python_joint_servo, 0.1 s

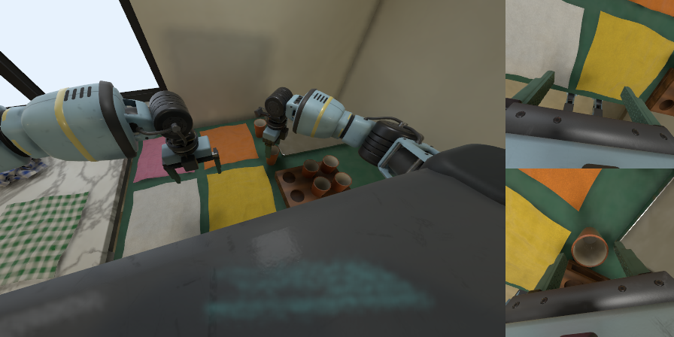R joints 76 34 -69 78 67 -90 -3, 542 -238 92, 0 0 -100, 68 -73 0, 78. L joints 107 21 -101 101 -88 80 -100, 429 52 190, 0 0 -100, 0 -100 0, 110. Torso joints 494. Base. Camera 115 -21 607, 56 -17 -81, -29 -96 0
right.servo_j([1.328, 0.587, -1.199, 1.356, 1.170, -1.578, -0.055])
right.gripper.move(0.078)
left.servo_j([1.871, 0.367, -1.765, 1.767, -1.542, 1.392, -1.750])
left.gripper.move(0.110)
torso.move(0.494)
base.move(0.000, 0.000, 0.000)

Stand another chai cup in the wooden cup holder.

right.servo_j([1.299, 0.569, -1.212, 1.318, 1.144, -1.542, -0.068])
